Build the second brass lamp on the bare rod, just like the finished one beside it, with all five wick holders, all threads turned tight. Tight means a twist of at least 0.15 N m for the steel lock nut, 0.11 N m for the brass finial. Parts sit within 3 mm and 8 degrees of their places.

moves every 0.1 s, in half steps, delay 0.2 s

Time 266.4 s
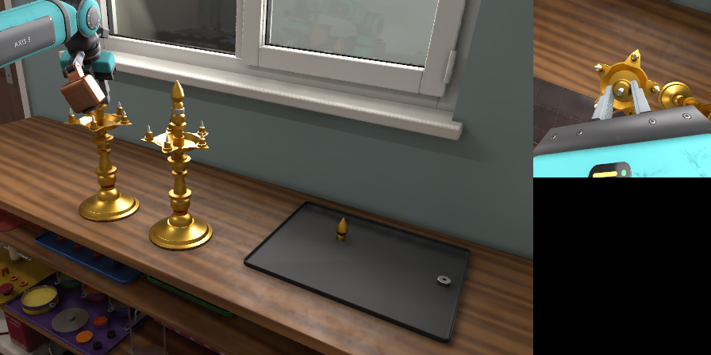C525 R401581521499591541600499504030

R500498498500500500516
hold
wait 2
R500496498
R502480498
R503464495
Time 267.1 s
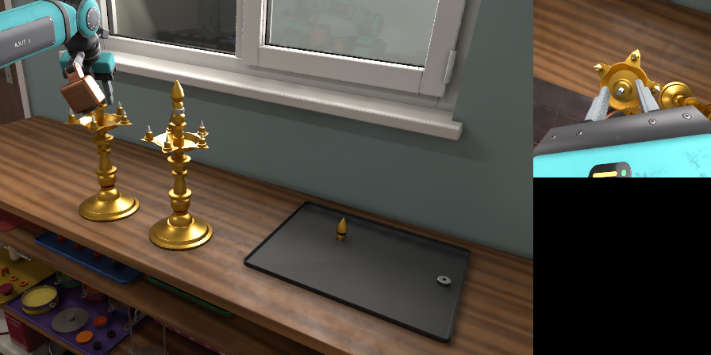C525 R401581521499591541600499504046

R511452482
R520454464
R529460438
R540470416500498500500
R557480400
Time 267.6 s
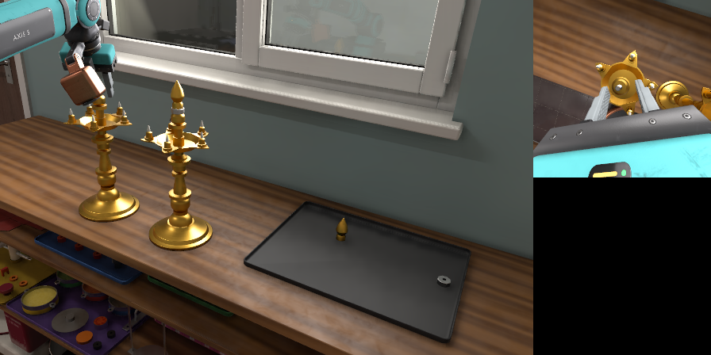C525 R403575518499591541600499504046

R579490395500496500500
R594496399
R605500401498496500500
R611504407
R616506409498496498500
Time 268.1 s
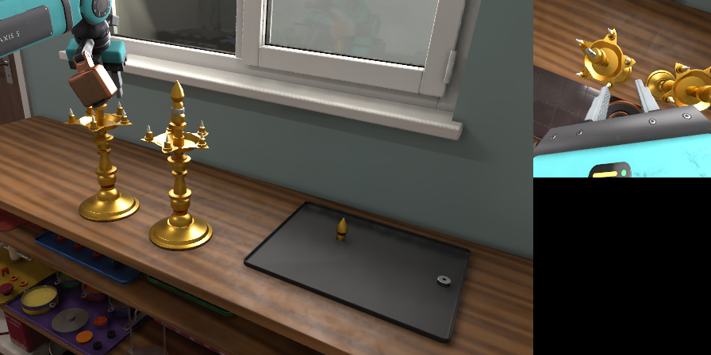C525 R419572497497591541600500506046

R619510414500496498500
R622514418500496498500
R625518425498496500500
R629522432498496500500
R630526440498494498500
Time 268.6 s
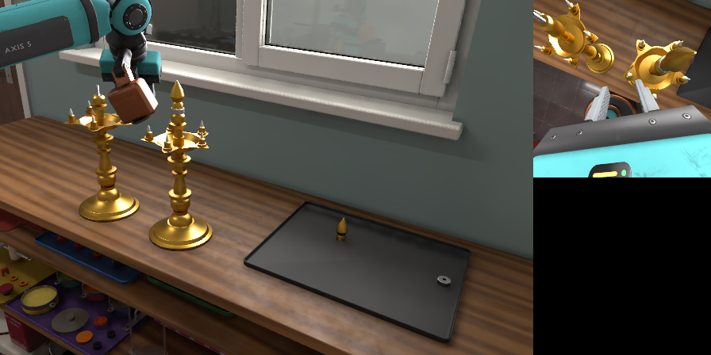C525 R440573482496591541600500510046

R633532445500494498500
R634536452498494498500
R637540458498494500497
R636542465498494500500
R636544471500494498500
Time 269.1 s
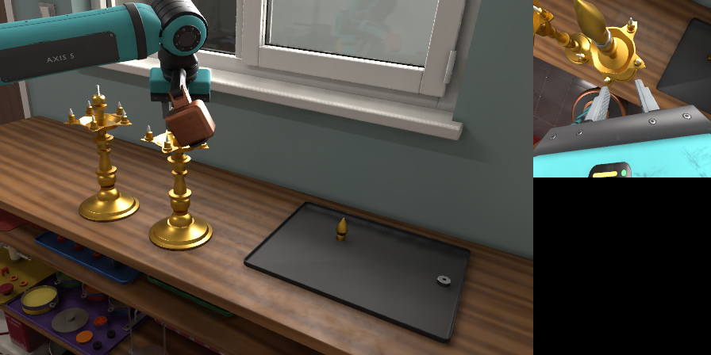C525 R469580470494591540599500515043

R635546474500494498500
R635546478500494498500
R635548479500494500500
R633550478500494500500
R632552479500494500500
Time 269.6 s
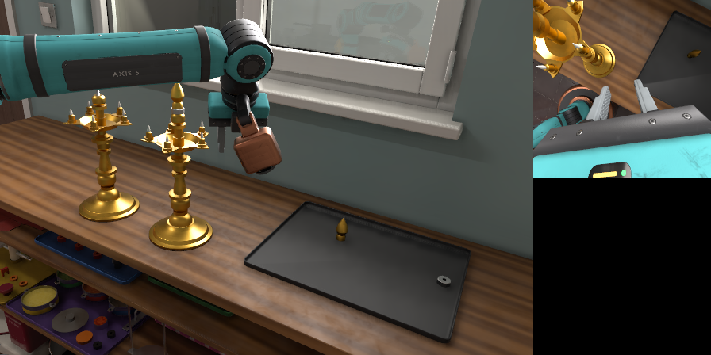C525 R497589465492591540598500519043

R630552479500494498500
R630554482500494498500
R630554481500494498500
R628556484
R629556484500494498500
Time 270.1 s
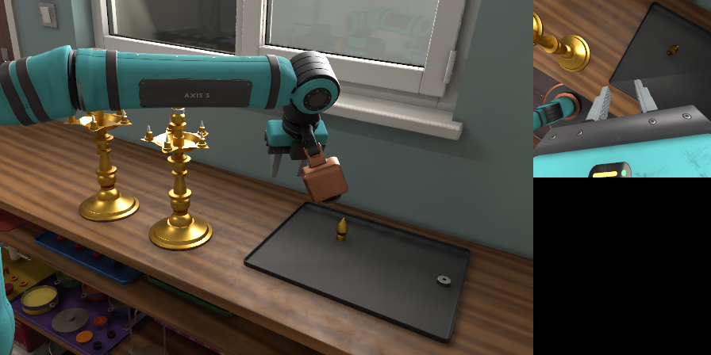C525 R521599461490591540597500524043

R629556485
R629556485500494500500
R629556485500494500500
R627556484500494500500
R628556483500494498500
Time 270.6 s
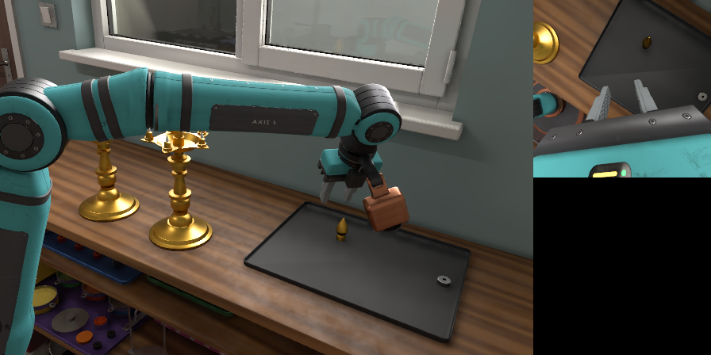C525 R548611458489591539596500528043

R628556484500494498500
R628556486500494498500
R628556485500494500500
R628556486500494500500
R629558485500494500500
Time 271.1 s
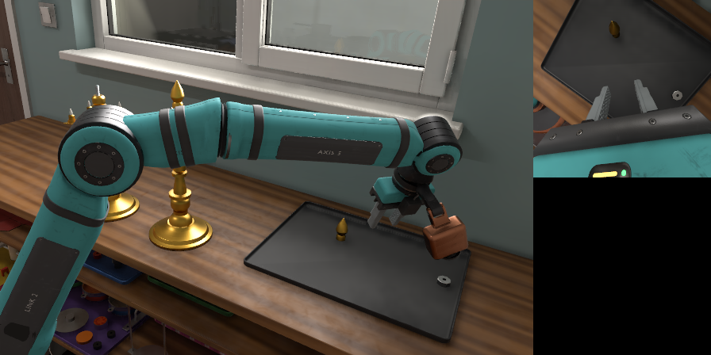C525 R578624455487591538594500533043

R625560484500494498500
R621562485500494498500
R603562485
R583560489
R550554494502498500500
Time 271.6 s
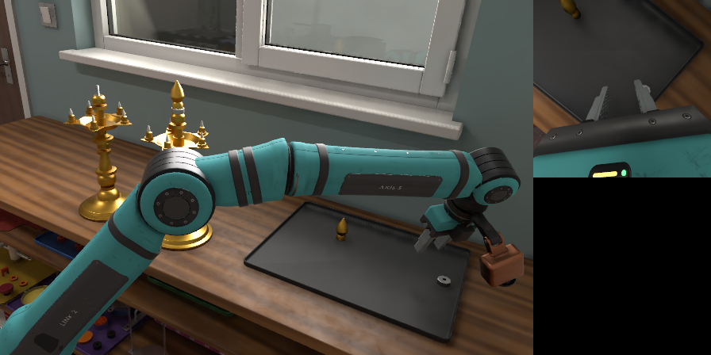C525 R601636453485592537593500537043

R523544498
R504530499
hold
hold
hold
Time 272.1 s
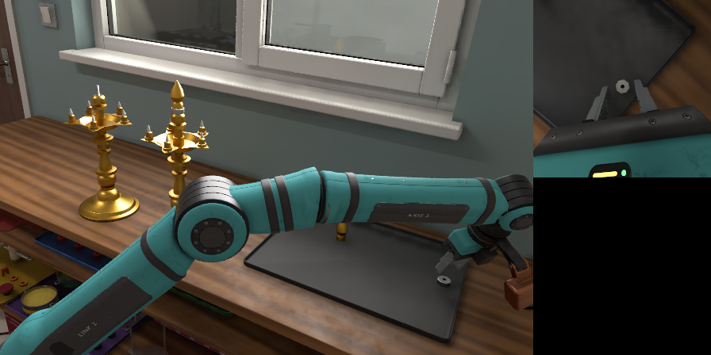C525 R610646452484591538593500538043

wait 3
R496494499
hold
hold
R496512499
R494528501
R494540501
